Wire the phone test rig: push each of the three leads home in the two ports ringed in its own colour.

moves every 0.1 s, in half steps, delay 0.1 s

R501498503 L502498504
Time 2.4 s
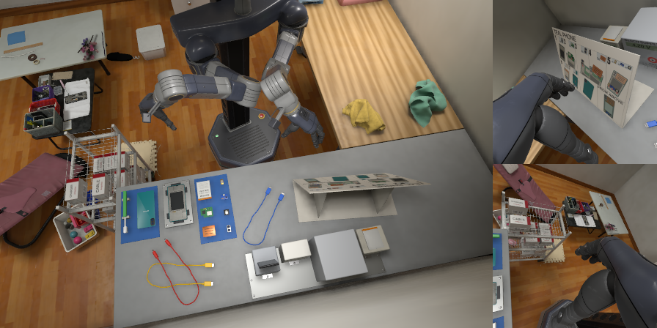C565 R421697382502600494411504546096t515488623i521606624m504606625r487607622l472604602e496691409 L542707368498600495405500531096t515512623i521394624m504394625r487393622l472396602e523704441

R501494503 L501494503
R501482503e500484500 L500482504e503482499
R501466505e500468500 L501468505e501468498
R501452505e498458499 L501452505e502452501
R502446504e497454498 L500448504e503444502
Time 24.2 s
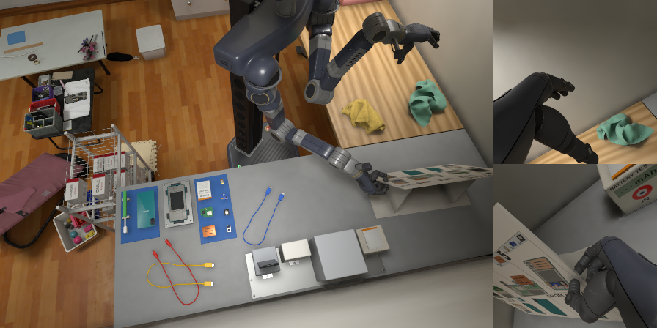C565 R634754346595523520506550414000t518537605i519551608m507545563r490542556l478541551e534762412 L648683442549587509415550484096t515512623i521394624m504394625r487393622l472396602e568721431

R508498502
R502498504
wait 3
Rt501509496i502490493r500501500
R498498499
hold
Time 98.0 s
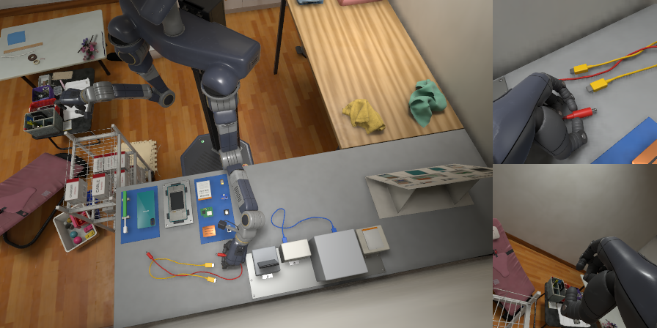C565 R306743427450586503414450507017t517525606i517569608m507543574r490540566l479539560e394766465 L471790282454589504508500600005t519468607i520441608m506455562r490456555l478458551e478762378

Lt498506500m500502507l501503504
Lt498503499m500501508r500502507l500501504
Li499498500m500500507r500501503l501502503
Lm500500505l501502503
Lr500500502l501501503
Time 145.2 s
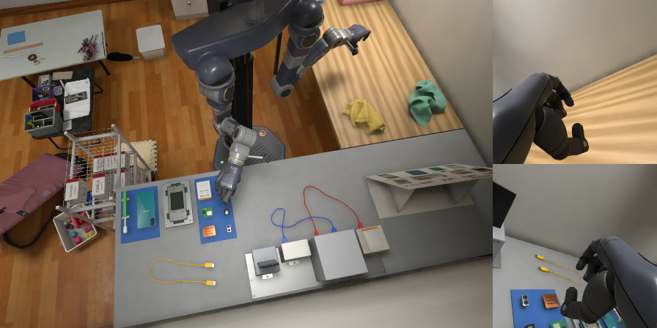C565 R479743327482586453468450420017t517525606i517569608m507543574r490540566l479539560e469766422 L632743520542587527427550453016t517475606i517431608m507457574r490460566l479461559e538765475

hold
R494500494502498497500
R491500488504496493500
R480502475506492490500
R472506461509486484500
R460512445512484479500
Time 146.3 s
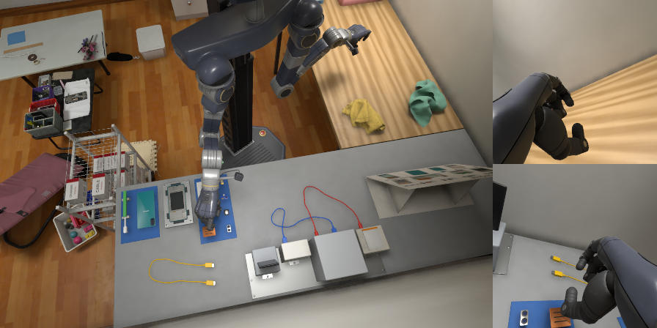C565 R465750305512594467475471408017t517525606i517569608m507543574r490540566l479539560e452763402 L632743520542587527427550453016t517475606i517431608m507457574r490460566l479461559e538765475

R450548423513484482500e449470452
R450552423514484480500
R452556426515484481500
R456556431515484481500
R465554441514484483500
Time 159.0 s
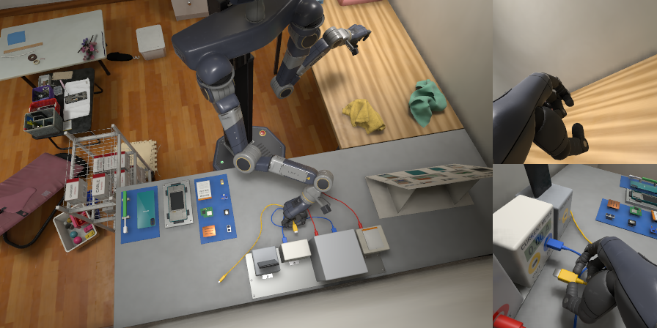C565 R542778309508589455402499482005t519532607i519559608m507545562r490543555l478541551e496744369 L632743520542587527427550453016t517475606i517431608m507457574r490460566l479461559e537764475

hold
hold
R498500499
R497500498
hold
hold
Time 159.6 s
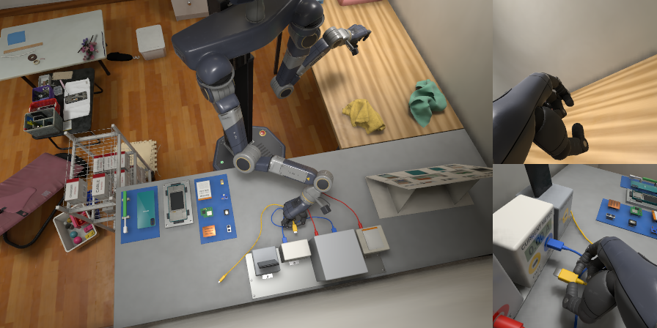C565 R542778309508589455402499482005t519532607i518559608m507545562r489543556l478541551e495744369 L632743520542587527427550453016t517475606i517431608m507457574r490460566l479461559e537764475

hold
R497498485501496503500
R499500469500492507500
R500500468
R502500476
R501498482
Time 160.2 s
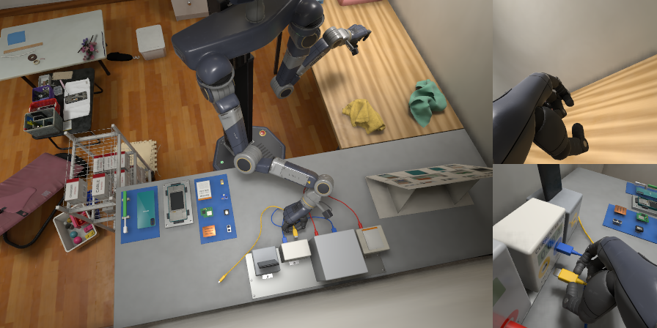C565 R542779304506589455402496479005t519532607i518559608m507545562r489543556l478541551e497742367 L632743520542587527427550453016t517475606i517431608m507457574r490460566l479461559e537764475

R502498489
R500498496
R500498496
R499498495
R499498495
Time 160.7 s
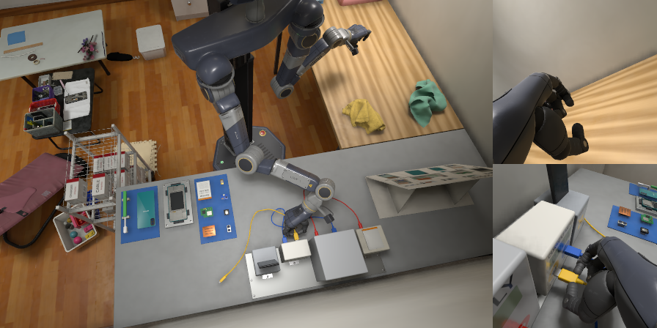C565 R542779300506589455402496479005t519532607i518559608m507545562r489543556l478541551e498740366 L632743520542587527427550453016t517475606i517431608m507457574r490460566l479461559e537764475

R499498495
R500498493t500507496i502490494
Rt500509496i502489493
Rt501510495i503487492
Rt501512494i503486491
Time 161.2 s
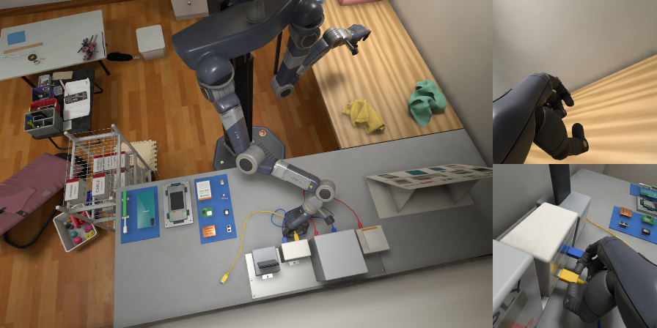C565 R542778299507589455402496479005t518532607i518560608m507545562r489543556l478541551e499739365 L632743520542587527427550453016t517475606i517431608m507457574r490460566l479461559e537764475

Rt501514493i502485490
Rt502515492i500483489
Ri501483489
hold
Rt502514493i503484490
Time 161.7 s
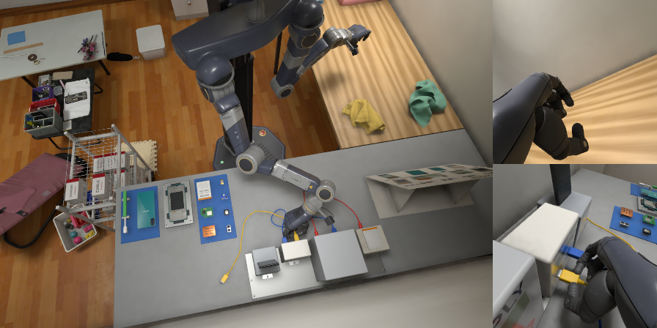C565 R543778299507589455402497479005t517532607i518560608m507545562r489543556l478541551e499739365 L632743520542587527427550453016t517475606i517431608m507457574r490460566l479461559e537764475

Rt502516491i504483488
R499498497t503522486i505477483
R503500495t503523486
R504500493t503522486i505478483
R505498491t503524485i505477482
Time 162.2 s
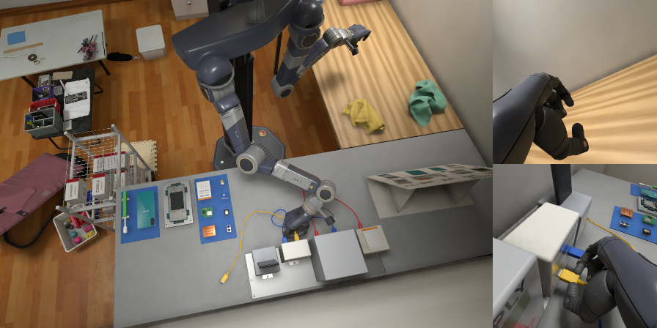C565 R543778299506589455402496479005t518532607i518559608m507545562r489543556l478541551e499739365 L632743520542587527427550453016t517475606i517431608m507457574r490460566l479461559e537764475

R504498489
R503498488
R505498487
R507498488
R508498486
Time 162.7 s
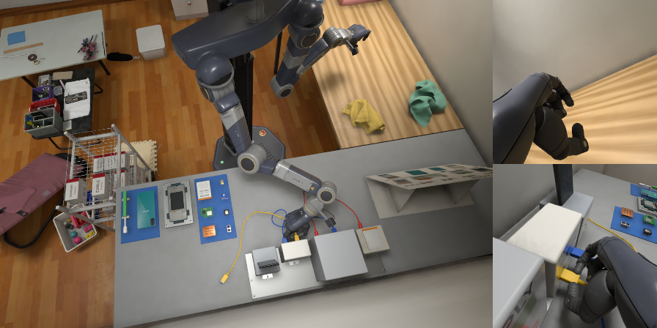C565 R543778298506589456402496479005t517532607i519560608m507545562r489543556l478541551e500738365 L632743520542587527427550453016t517475606i517431608m507457574r490460566l479461559e537764475

R507498483
Rt504524484i505477483
R509498489
R507498492
R505498496
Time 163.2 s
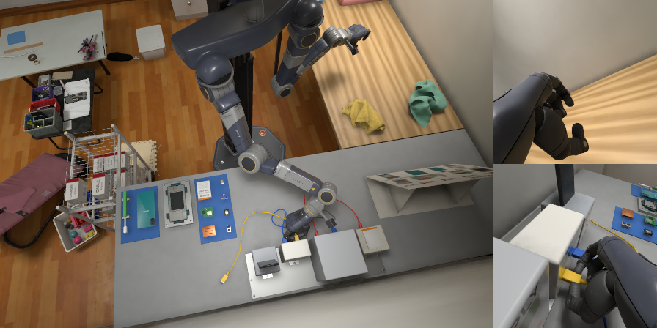C565 R543778297506589455402496479004t516533606i518560608m507545562r489543556l478541551e501737365 L632743520542587527427550453016t517475606i517431608m507457574r490460566l479461559e537764475

R503498499
R502498501
R502498504
hold
hold
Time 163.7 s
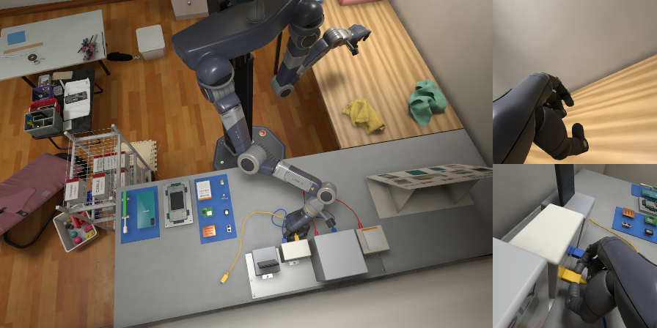C565 R543778297506589455402496479004t516533607i518560608m507545562r489543556l478541551e500738365 L632743519542587527427550453016t517475606i517431608m507457574r490460566l479461559e538764475

R502498504t503516491i503483490
R501498505t501504498i501495498
R501498505t500499500i500501500
R501498505t499497501i499502500
R500494507t499496500i499503499
R499488509t499495500i499504499m500500501r500500501l500500501
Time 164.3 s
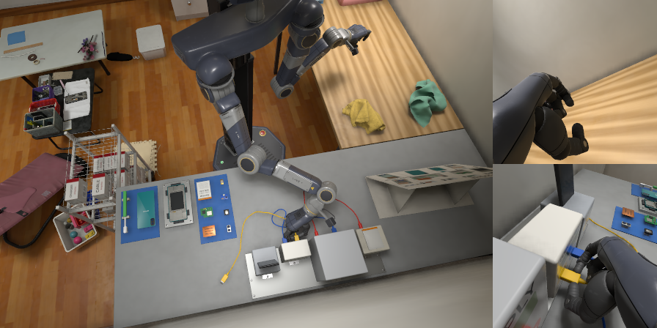C565 R543778298507589455402496479007t516532607i518562609m507545562r489543556l478541551e500738365 L632743520542587527427550453016t517475606i517431608m507457574r490460566l479461559e537764475

R496478511499498502500t501498499m500499505r500498504l500500503
R488468516501496503500i499503499m500498507r501497505l500499503
R478460522503492506500i500501500m500498507r500498506l501498505
R467456525506486510500m499500507l500499503e464512491
R450454527507480516500i500499500l500500503e452520495
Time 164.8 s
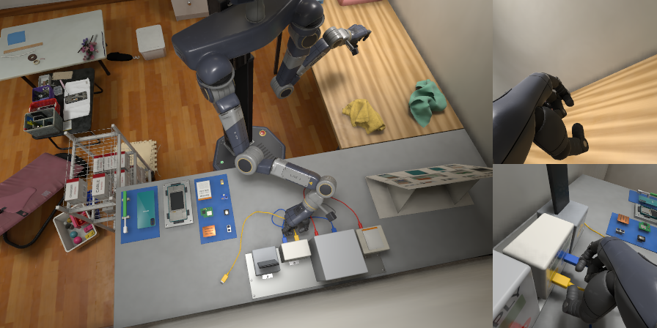C565 R541772301506590456403494475011t517528606i517567608m507543569r490540561l478540555e497740365 L632743520542587527427550453016t517475606i517431608m507457574r490460566l479461559e537764475

R438454527508474518500r500500502l500500502e461546531
R428456530507472520500m500500502r500500502e471562562
R417456533506472522500e466556563
R412458533505472524500r500500502l501500501e458548557
R409460533502472524500e460544562
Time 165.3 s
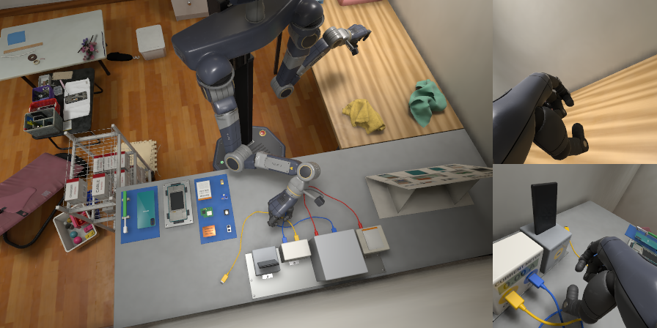C565 R524759309501593463414482452011t517528606i517566608m506543574r490540564l478540558e485752374 L632743520542587527427550453016t517475606i517431608m507457574r490460566l479461559e538765475

R408462532500472523500e459540567
R408464532499472525500l500499501
R411468534499472525500
R416470535498470524500
R422474531496470523500
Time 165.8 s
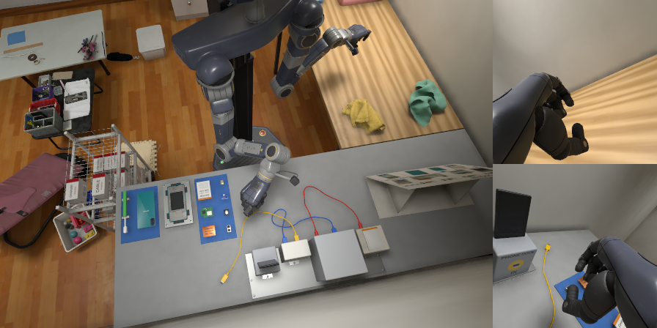C565 R499749318490592463436466431011t517528606i517566608m506543574r490540566l478539559e473762391 L632743520542587527427550453016t517475606i517431608m507457574r490460566l479461559e537764475

R430476529494472522500
R443480527494476519500
R455486522493478517500
R470492515495484513500
R483494509498492508500
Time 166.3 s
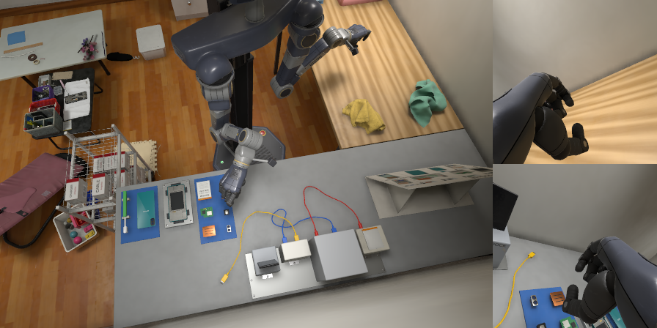C565 R482743325483588455463453420011t517528606i517566608m506543574r490540566l478539560e467766415 L632743520542587527427550453016t517475606i517431608m507457574r490460566l479461559e537764475

R493496505498496503500
hold
hold
hold
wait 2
R500502500
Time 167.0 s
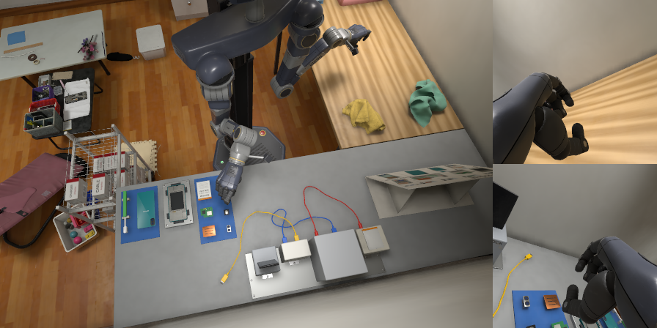C565 R479743327482587453468450419011t517528606i517566608m506543574r490540566l478539560e467766420 L632743520542587527427550453016t517475606i517431608m507457574r490460566l479461559e537764475

hold
hold
hold
B500499496
B499495486
B497489472
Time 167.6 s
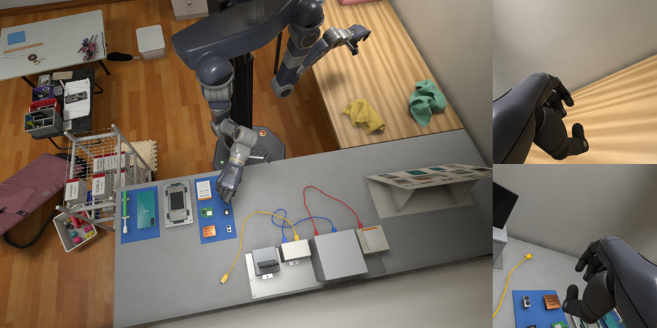C565 R479743326482587453468450420011t517528606i517566608m506543574r490540566l478539560e467766420 L632743519542587527427550453016t517475606i517431608m507457574r490460566l479461559e537764475

B495484458
R491502499 B494480446
B494477436
B493475431
B492474429
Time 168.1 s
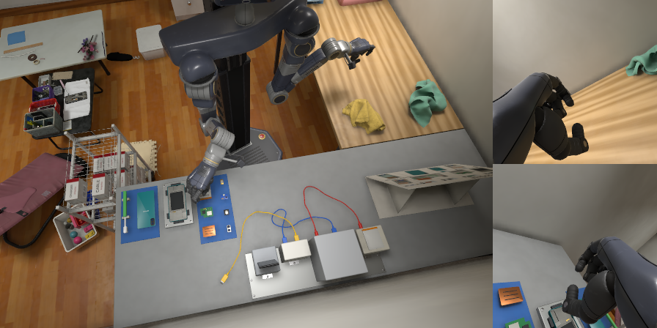C565 R447743328474587457455450426011t517528606i517566608m506543574r490540566l478539560e451766423 L631743492546587520420550467016t517475606i517431608m507457574r490460566l479461559e530764465

B492474430
B493476434
B494479442
B495483453
B497488465
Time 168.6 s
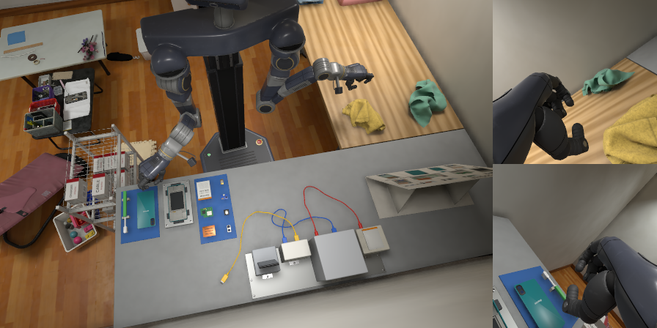C565 R401743341465587465437450440011t517528606i517566608m506543574r490540566l478539560e429766432 L620742453550586508414550488016t517475606i517431608m507457574r490460566l479461559e516764453

B498493480
B500497491
B501496489
B503491475
B504484459
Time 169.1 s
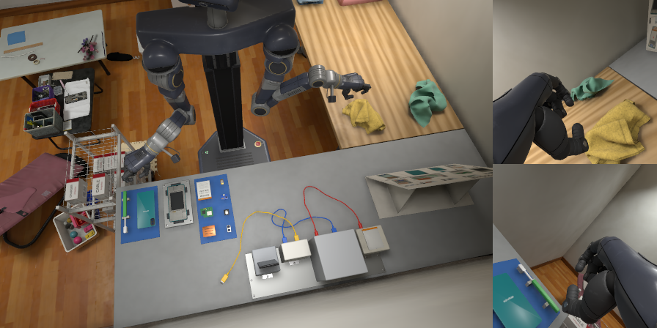C565 R388743348461587468433450445011t517528606i517566608m506543574r490540566l478539560e423766435 L616743441550587503414550495016t517475606i517431608m507457574r490460566l479461559e512764449

B505479447
B505476438
B505474432
B506473429
B506473429
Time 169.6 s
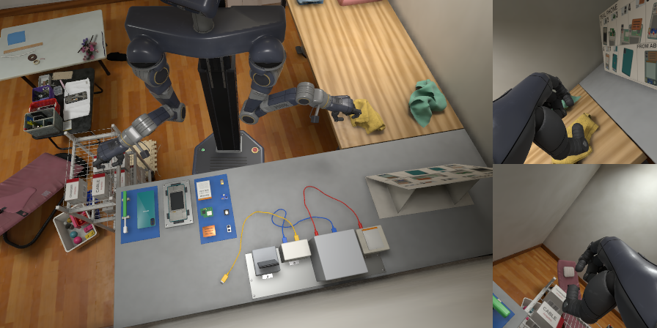C565 R356743363456587477423450460011t517528606i517566608m506543574r490540566l478539560e409766442 L598743408550587493414550513016t517475606i517431608m507457574r490460566l479461559e498764437

B505475433
B504478441
B504482452
B503487465
B502492480
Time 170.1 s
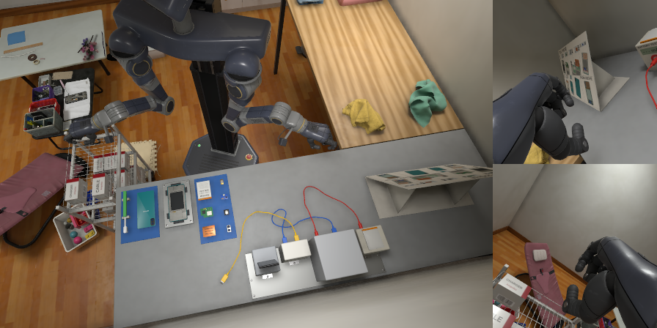C565 R324743389452587488416450479011t517528606i517566608m506543574r490540566l478539560e394766453 L570742376547586482420550532016t517475606i517431608m507457574r490460566l479461559e480764427

hold
hold
hold
hold
hold
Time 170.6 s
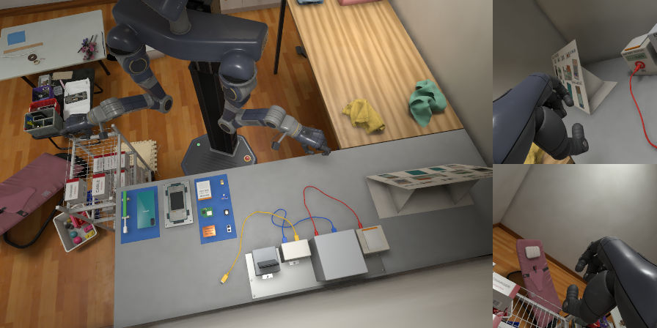C565 R321743393451587489415450482011t517528606i517566608m506543574r490540566l478539560e392766455 L566743371546587480421550535016t517475606i517431608m507457574r490460566l479461559e477764426

hold
hold
hold
L494500494499500502500
L482500483498502503500
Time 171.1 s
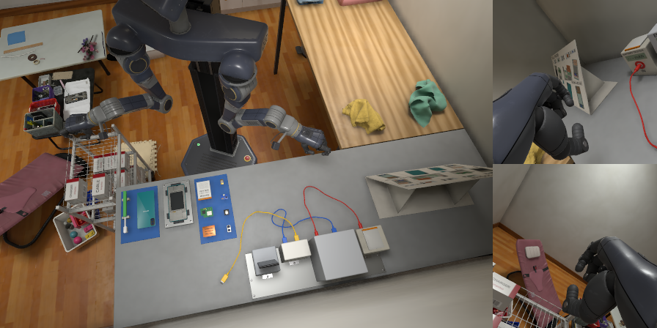C565 R321743393451587489415450482011t517528606i517566608m506543574r490540566l478539560e392766455 L566743371546587480421550535016t517475606i517431608m507457574r490460566l479461559e477764426

L466500467499504506500
L453504453497506510500
L440506440495508513500
L430508432497508514500
L427510430497508514500
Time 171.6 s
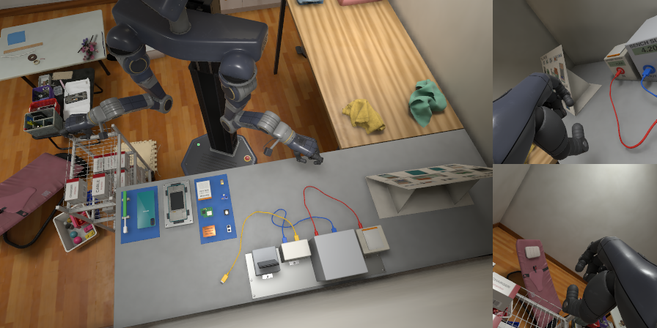C565 R321743393451587489415450482011t517528606i517566608m506543574r490540566l478539560e392766455 L555744361539589476419545537016t517475606i517431608m507457574r490460566l479461559e480765427

L426514432497508514500
L424514431497506512500
L424514431497506512500
L423516433497508512500
L425518434497508512500
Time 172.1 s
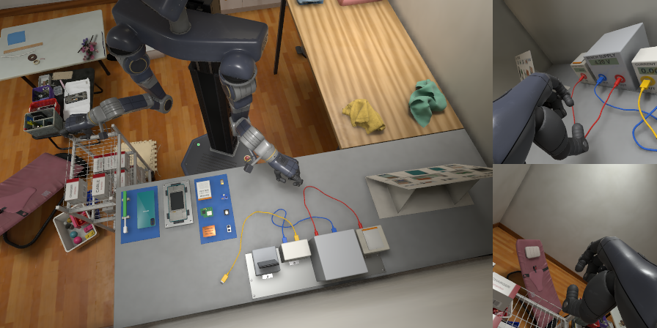C565 R321743393451587489415450482011t517528606i517566608m506543574r490540566l478539560e392766455 L534748341526592471417537541016t517475606i517431608m507457574r490460566l479461559e489766421

L426518432496506511500
L426518432496506511500
L426518432497508512500
L426520432497508512500
L427520430497506512500e515488442
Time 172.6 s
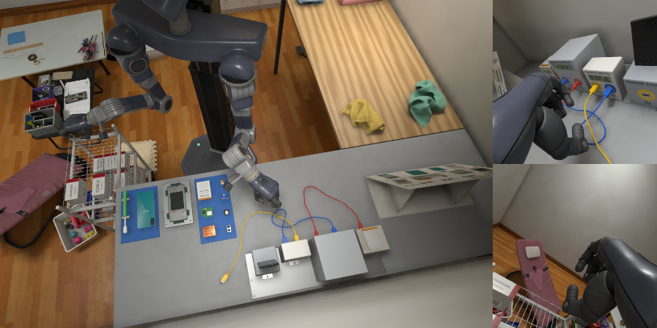C565 R321743393451587489415450482011t517528606i517566608m506543574r490540566l478539560e392766455 L513753322514594468416529546016t517475606i517431608m507457574r490460566l479461559e494765408

L427520430497506512500
L430522430497506512500
L430524430497508512500
L433524427497508512500
L434524425497508512500
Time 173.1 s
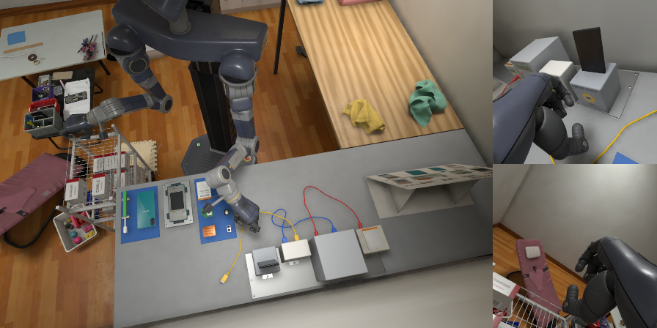C565 R321743393451587489415450482011t517528606i517566608m506543574r490540566l478539560e393766455 L493759302502594466416520550016t517475606i517431608m507457574r490460566l479461559e496761392

L438526423497508514500
L444526422496508516500
L453530418497510517500
L463532416497510517500e496472451
L478530423496510519500e501474459
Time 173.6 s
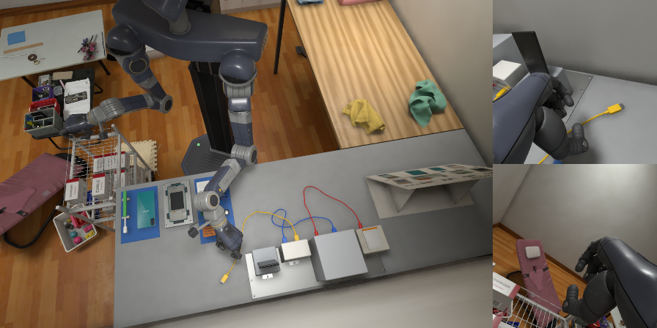C565 R321743393451587489415450482011t517528606i517566608m506543574r490540566l478539560e393766455 L476767280487593464418510556016t517475606i517431608m507457574r490460566l479461559e492755378

L491526435497510517500e502476469
L501518454497508514500
L507510472497504510500
L507504488
hold
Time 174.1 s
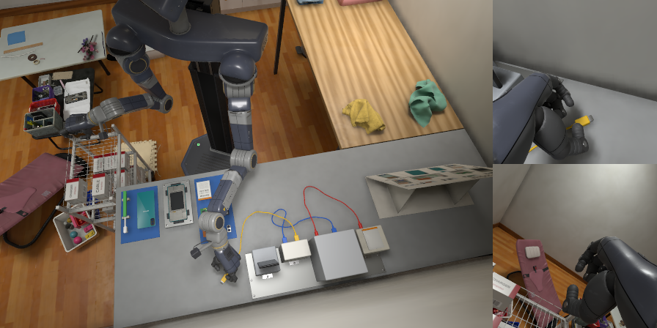C565 R321743393451587489415450482011t517528606i517566608m506543574r490540566l478539560e393765455 L472774264472589464421500562016t517475606i517431608m507457574r490460566l479461559e492749370

hold
L503508502
L506520501500498500500
L509536501500494500500
L507548500500492500500
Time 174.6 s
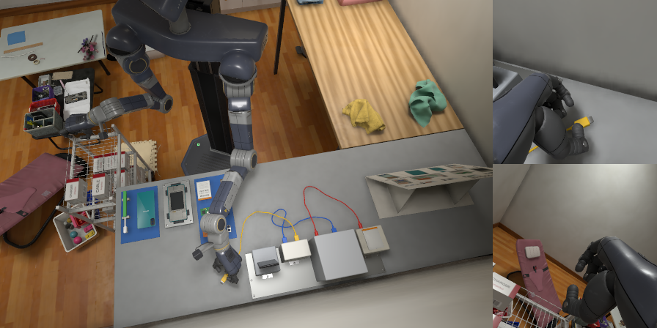C565 R321743393451587489415450482011t517528606i517566608m506543574r490540566l478539560e393765455 L473776263472589464421500561016t517475606i517431608m507457574r490460566l479461559e492750371

L506550501500492500500
L506544501500494500500
L503536502
L501526503
L501516503
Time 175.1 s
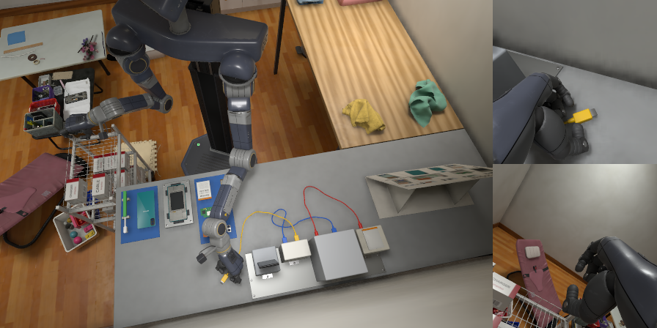C565 R321743393451587489415450482011t517528606i517566608m506543574r490540566l478539560e393765455 L474789263474589463418500557016t517475606i517431608m507457574r490460566l479461559e491751372

L499508502
hold
Lt501500501
hold
L501504503
Lt501496500i501504500
Lt500495500i500505500
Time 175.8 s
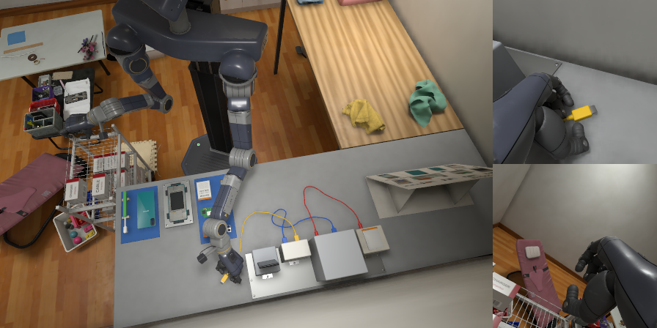C565 R321743393451587489415450482011t517528606i517566608m506543574r490540566l478539560e393765455 L474791263474589462418500557016t517475606i517431608m507457574r490460566l479461559e491751372

Li501505500
Li500505500
Li501505500
Lt499498500i500505500
Lt500497500i501505500
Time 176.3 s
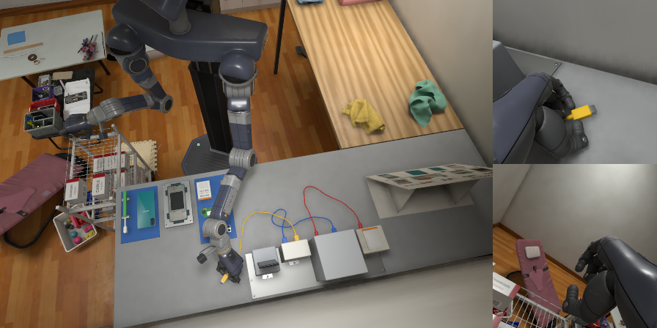C565 R321743393451587489415450482011t517528606i517566608m506543574r490540566l478539560e393766455 L474791263474589462418500557008t518470606i518438608m507457574r490460566l479461559e491751372

Lt499496500i500502500
Lt500496498i501504498m500500499r500500499l500500499
Lt501490495i502510494m500500497r500500497l500500497
Lt501485492i503514491
Lt501486493m500500497r500500497
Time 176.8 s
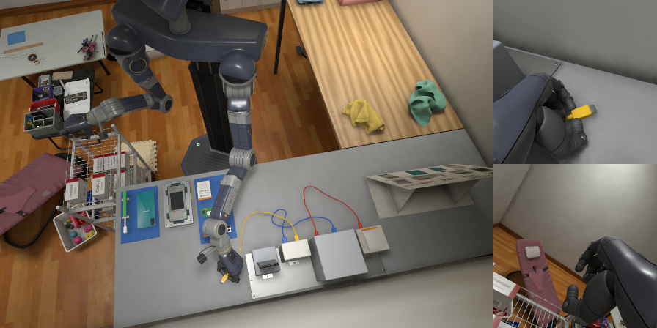C565 R321743393451587489415450482011t517528606i517566608m506543574r490540566l478539560e393766455 L474791263474589462418500557005t518468606i519440607m507457572r490460564l479460558e491751372

Lt501484492i503516491m500500497r500500497l501499498
Lm500500497l501499498
Lm500500497r500500497l501499498
Lm500500497r500500497l500500498
L502500501
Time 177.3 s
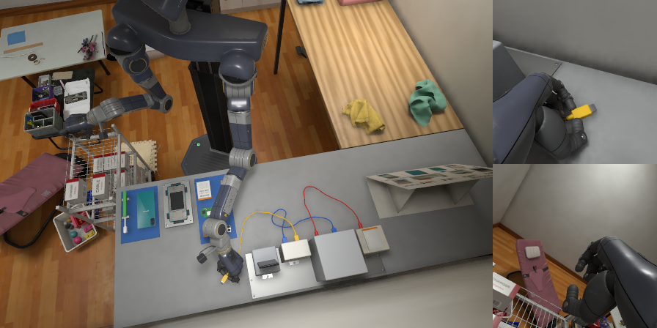C565 R321743393451587489415450482011t517528606i517566608m506543574r490540566l478539560e393765455 L474791263474589462418500557004t519468607i518440608m507457568r490460560l479459555e491751372

L501492503m500500497r500499497l500500498
L501478505
L501464510t500488494i502513493m500500497l500499498
L501450519t499493497i501508496m500499498r499499498
L500440528
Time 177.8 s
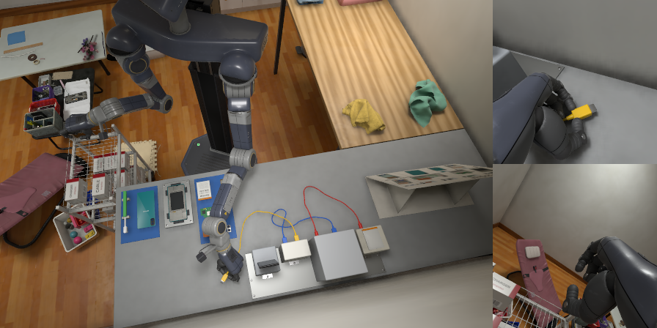C565 R321743393451587489415450482011t517528606i517566608m506543574r490540566l478539560e393766455 L474786264474589463418500557004t518468607i518440608m507457564r491459557l479459552e491751373

L501432538t500493496i502509495m500498499r499499499l500499499
L504430546t500491495i502511494r500498499e512512516
L510438554t501489494i503512493e515514522
L518446561499500502500t501488493i503514492r500499500
L526456568497498501500t501486492i503515490
